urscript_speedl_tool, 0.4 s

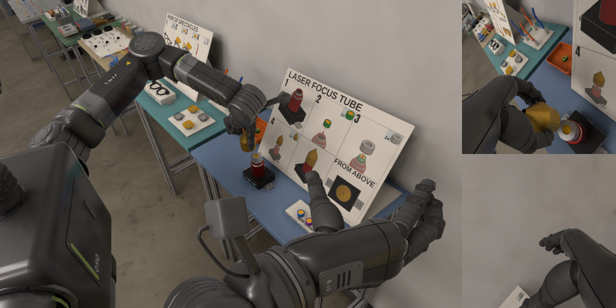R 111 284 243, 36 18 92, 93 -6 -35, 96, tips 15 -12 123, 21 106 124, 4 106 125, -13 107 122, -28 104 102. L -38 609 734, 0 100 -1, 29 -1 -96, 39, tips 15 -19 124, 24 -73 126, 7 -73 125, -10 -43 56, -22 -42 51. Base. Camera 756, -10 66 74, 99 14 0

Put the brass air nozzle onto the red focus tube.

speedl(in_tool([-0.001, 0.003, -0.003, 0.00, 0.00, 0.00]), a=5) # right
rq_move(0) # right
set_thumb([0.000, 0.000, 0.000]) # right
set_index([0.000, 0.000, 0.000]) # right
set_middle([0.000, 0.000, 0.000]) # right
set_ring([0.000, 0.000, 0.000]) # right
set_little([0.000, 0.000, 0.000]) # right
speedl(in_tool([0.033, 0.050, 0.027, 0.01, 0.01, -0.87]), a=5) # left
rq_move(191) # left
set_thumb([0.000, 0.000, 0.000]) # left
set_index([0.000, 0.000, 0.000]) # left
set_middle([0.000, 0.000, 0.000]) # left
set_ring([0.000, 0.000, 0.000]) # left
set_little([0.000, 0.000, 0.000]) # left
set_base([0.000, 0.000, 0.000])
